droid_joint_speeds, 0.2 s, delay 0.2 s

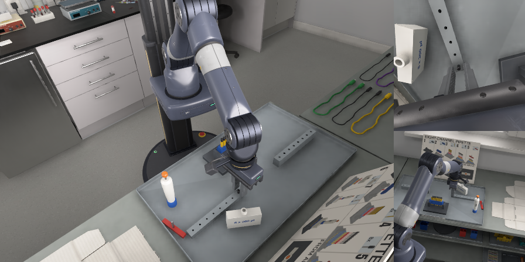R joints 5 54 63 0 63 -110, 622 -50 37, 0 0 -100, -97 -26 0, 20. Torso joints 429. Base. Camera 990 -292 669, -69 25 -68, 41 91 -8

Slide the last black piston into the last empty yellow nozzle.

[0.00, 0.00, -0.01, 0.00, 0.01, -0.04, 1.00, 0.000, 0.000, 0.000, 0.00]
